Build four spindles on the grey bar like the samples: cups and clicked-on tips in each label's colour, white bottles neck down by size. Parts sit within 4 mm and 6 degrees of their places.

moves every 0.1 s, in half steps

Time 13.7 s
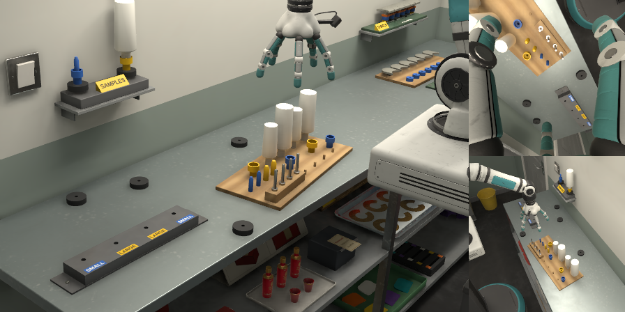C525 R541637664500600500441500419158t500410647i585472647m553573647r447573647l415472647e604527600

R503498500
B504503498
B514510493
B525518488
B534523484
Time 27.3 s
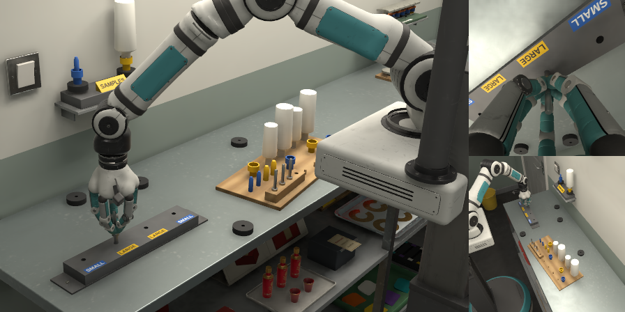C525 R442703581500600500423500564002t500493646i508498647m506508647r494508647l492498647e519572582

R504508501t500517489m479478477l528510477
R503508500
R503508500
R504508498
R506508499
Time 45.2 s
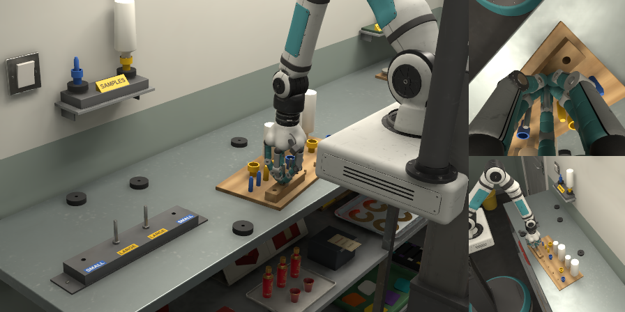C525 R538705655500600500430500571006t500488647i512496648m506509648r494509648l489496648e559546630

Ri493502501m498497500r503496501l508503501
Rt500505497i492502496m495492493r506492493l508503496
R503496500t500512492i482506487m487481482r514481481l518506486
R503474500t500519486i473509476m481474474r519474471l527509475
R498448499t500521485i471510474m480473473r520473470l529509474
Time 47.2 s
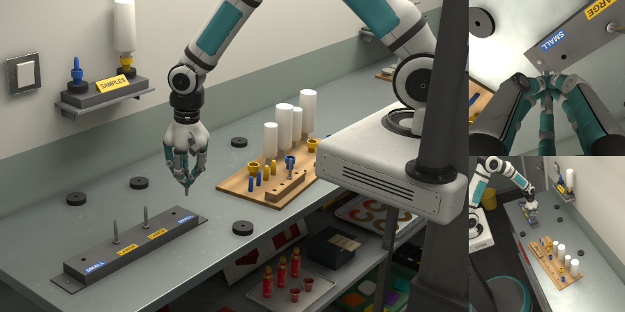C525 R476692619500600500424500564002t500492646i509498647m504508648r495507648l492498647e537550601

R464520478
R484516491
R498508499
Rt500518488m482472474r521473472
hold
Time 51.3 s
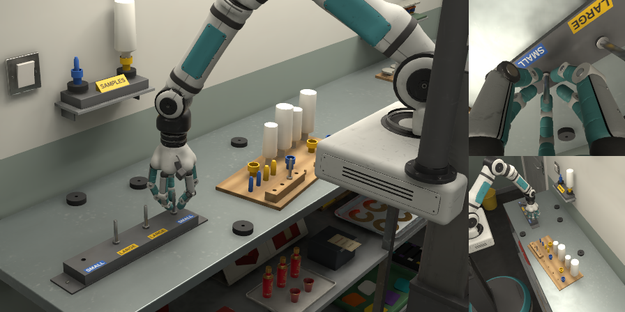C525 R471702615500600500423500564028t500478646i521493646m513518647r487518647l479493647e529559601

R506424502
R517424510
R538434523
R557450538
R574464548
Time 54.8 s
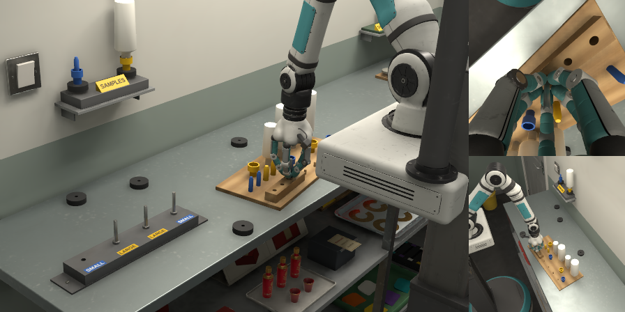C525 R543705663500600500423500564010t500487647i514495647m508511647r493510648l487496647e563547634

Rt500506499i494502499m496495499r504494499l506502499
Rt500505499i494502499m496495499r505494501l506502499
Rt500502500m496495501r504494502l506502500
Rt500500499i494502501m500499499r500499498l505501501
Rt500509495i489504493m492489492r510486489l512504492
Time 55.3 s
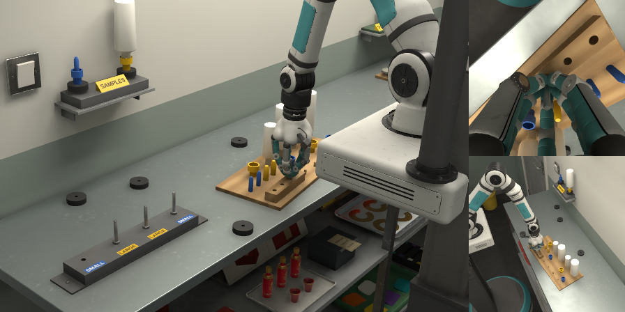C525 R543705664500600500423500564005t500489647i510496649m506508648r495508650l490497649e564547634

Rt500517489i478507483m486481482r516477479l522507482
Rt500523485i470510473m482475475r520472473l530510473
Ri471509475m482476476l529509475
R501484498t500521486i472509477m483477478l528509477
R501460498l528508477
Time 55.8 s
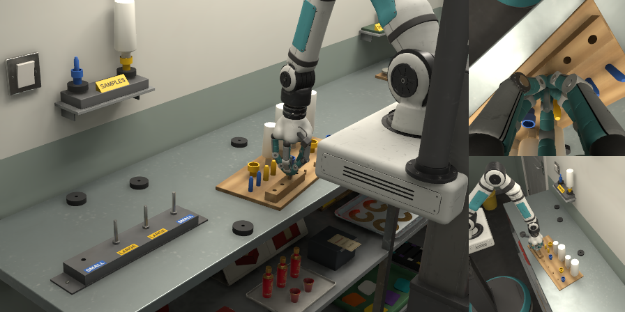C525 R543703664500600500423500564001t500491646i509497647m505507647r495507648l492498647e564546633

R499436494
R491416488
R472418474
R453440457
R435464443
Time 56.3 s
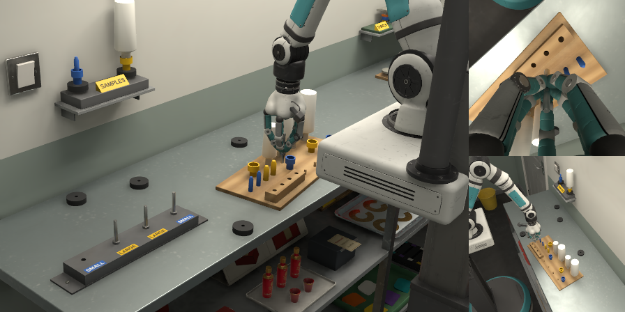C525 R535684656500600501423500564001t500491646i509497647m505507646r495507648l492498647e570535618

R425484436
R422496431
R423502429
R422500431
R422500431
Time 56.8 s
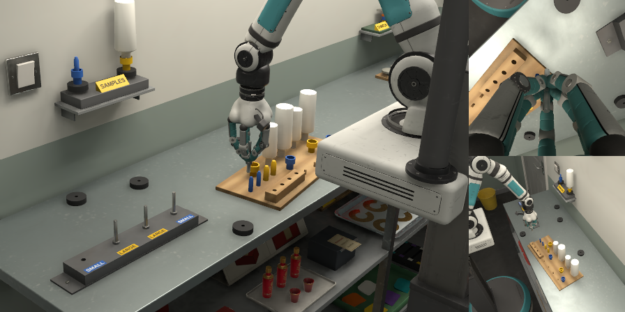C525 R512684637500600501423500564001t500491646i509497647m505507646r495507648l492498647e561535608

R423500429
R423500429
R422500431l529507476
R422500431
R423500432
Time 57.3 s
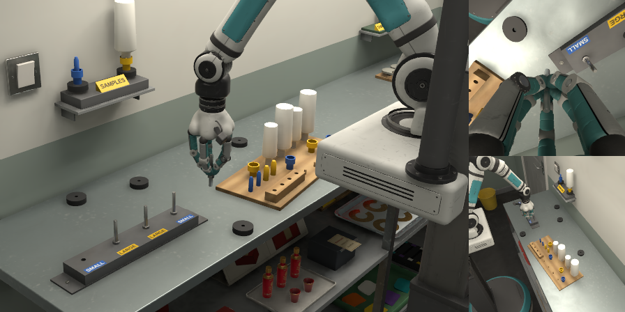C525 R490684617500600501423500564001t500491646i509497647m505507646r495506648l492498647e550539600

R423498432
R422498431
R422500431
R425500431
R425498431
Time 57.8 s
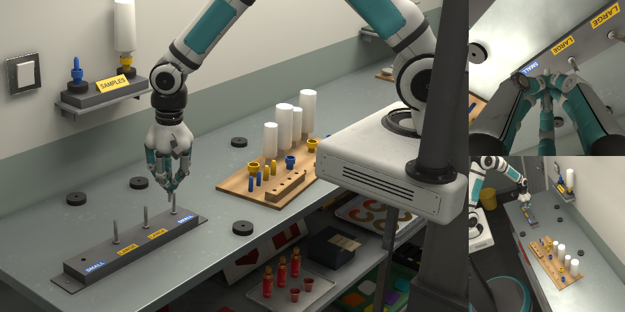C525 R468684598500600500423500564001t500491646i509497647m505507646r495506648l492497647e538547591

R423498432
R422498431
R422498431
R425498431
R425498431
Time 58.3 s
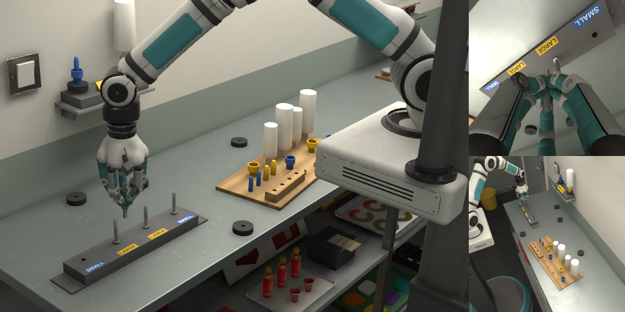C525 R445685579500600500423500564001t500491646i509497647m505507646r495506648l492497647e528558582

R422498431
R428506436
R441520445
R457534460
R476548479
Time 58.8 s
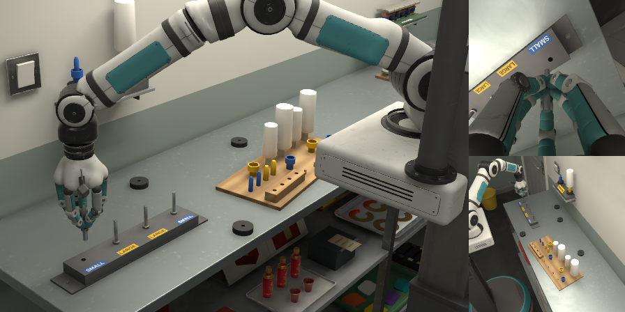C525 R428691564500600500423500564001t500491646i509497647m505507646r495506648l492497647e518576574

R492542491m484477479r521473473
R501522498
R503504500
hold
hold
hold
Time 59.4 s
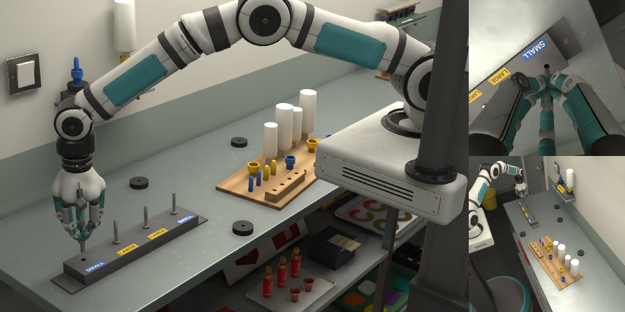C525 R428696563500600500423500564001t500491646i509497647m505507647r496506648l492497647e516581574

R503502502
R503506502
R504508501
R503508500
R503508500
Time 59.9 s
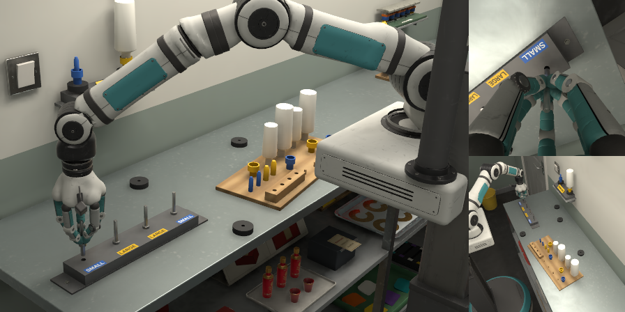C525 R428698563500600500423500564001t500491646i509497647m505507647r496506648l492497647e515583574

R502508501
R503508502
R503508502
R503508502
R502508504
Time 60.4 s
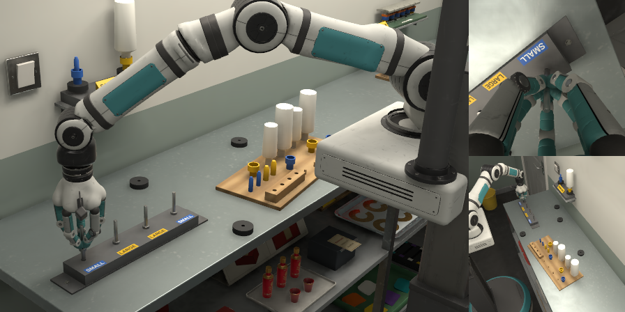C525 R427701564500600500423500564001t500491646i509497647m505507647r496506648l492497647e514585574

R503508502
R503508500
R503508500t499520487l529506476
R503508500
R503508500
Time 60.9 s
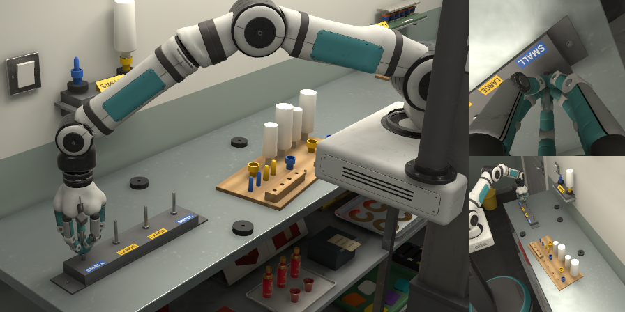C525 R427705564500600500423500564001t500490647i509497647m505507647r496506648l492497647e514587574

R504508498
R504508498
R503508500t499517489i476508481m486481483r518476478l525506481
R503506500t500508496i489504493m494491494r508489492l511503493
R503504500t500499500i499500500m500500501r500500499l499500500
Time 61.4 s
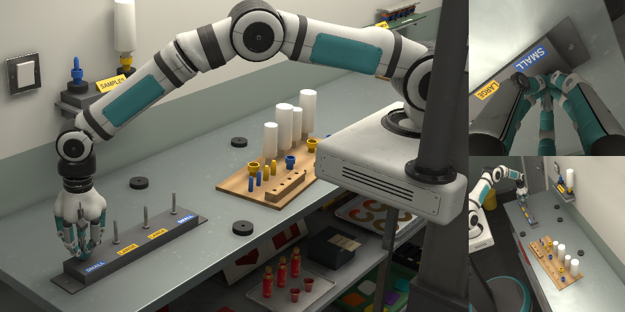C525 R427707564500600500423500564002t500490647i510497647m506507647r495507648l491497647e513589574

R503502500i501500500m500501500r499501499
Rm500500499
Rt500500499i501500499m501500499r500500499l500500499
Rt500498499i502499499m501501499r499501499l499499499
Rt500494499i505498499m504505499r496506499l494498499
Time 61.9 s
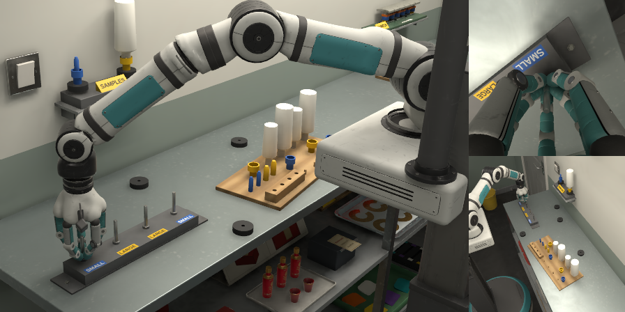C525 R427708564500600500423500564007t500487646i512496647m507509647r494509647l489496647e513589574

Rt500489499i509497499m507509499r492510498l490496499
Rt500491500i509498500m506509500r493509500l490497500
Rt500495501i506498501m504506501l493498501
Rt500499501r499502501l497500501
hold
R504496501t500501500
